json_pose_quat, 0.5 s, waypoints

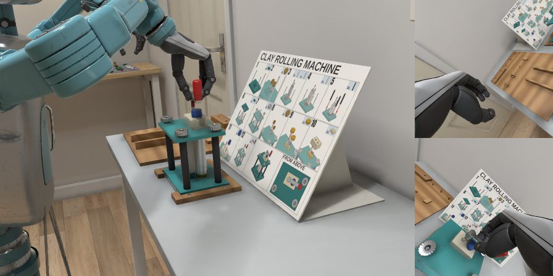R 489 -261 209, 0 0 -100, 100 -2 0, 6, tips 16 35 124, 21 57 126, 5 56 126. L 447 301 264, 0 0 -100, -97 26 0, 27, tips 15 -26 124, 24 -68 125, 7 -68 125. Base. Camera 226 -1162 393, 29 91 -29, 94 -32 -8
{"right": {"position": [0.489, -0.261, 0.209], "rotation": [0.000, 0.715, 0.700, 0.003], "gripper": 0.006, "thumb": [0.016, 0.035, 0.124], "index": [0.021, 0.057, 0.126], "middle": [0.005, 0.056, 0.126]}, "left": {"position": [0.447, 0.301, 0.264], "rotation": [0.000, -0.607, 0.794, -0.002], "gripper": 0.027, "thumb": [0.015, -0.026, 0.124], "index": [0.024, -0.068, 0.125], "middle": [0.007, -0.068, 0.125]}, "base": [0.000, 0.000, 0.000]}

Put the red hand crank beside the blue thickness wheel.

{"right": {"position": [0.489, -0.261, 0.201], "gripper": 0.000, "thumb": [0.018, 0.056, 0.117], "index": [0.020, 0.044, 0.120], "middle": [0.005, 0.048, 0.122]}, "left": {"gripper": 0.028, "thumb": [0.014, -0.025, 0.124], "middle": [0.007, -0.069, 0.125]}}
